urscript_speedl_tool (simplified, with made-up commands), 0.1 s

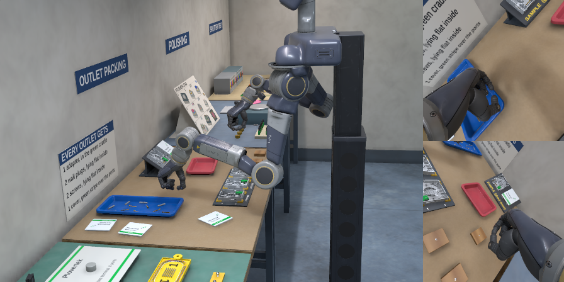R 88 630 2309, 0 100 0, -95 0 -31, 0, tips 17 39 106, 19 51 107, 6 43 69, -10 41 61, -21 40 55. L -163 711 1809, 15 99 0, 85 -13 -50, 5, tips 18 -32 106, 18 -62 108, 7 -43 74, -10 -41 66, -21 -39 59. Base. Camera 756, -1 28 96, 100 4 0

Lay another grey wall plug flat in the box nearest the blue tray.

right: speedl(in_tool([0.000, 0.000, 0.000, 0.00, 0.00, 0.00]), a=5)
right: rq_move(255)
right: set_thumb([0.000, 0.000, 0.000])
right: set_index([0.000, 0.000, 0.000])
right: set_middle([0.000, 0.000, 0.000])
right: set_ring([0.000, 0.000, 0.000])
right: set_little([0.000, 0.000, 0.000])
left: speedl(in_tool([-0.124, -0.214, -0.026, 0.16, -0.11, -0.06]), a=5)
left: rq_move(241)
left: set_thumb([0.000, 0.000, 0.000])
left: set_index([0.000, 0.000, 0.000])
left: set_middle([0.000, 0.000, 0.000])
left: set_ring([0.000, 0.000, 0.000])
left: set_little([0.000, 0.000, 0.000])
set_base([0.000, 0.000, 0.00])
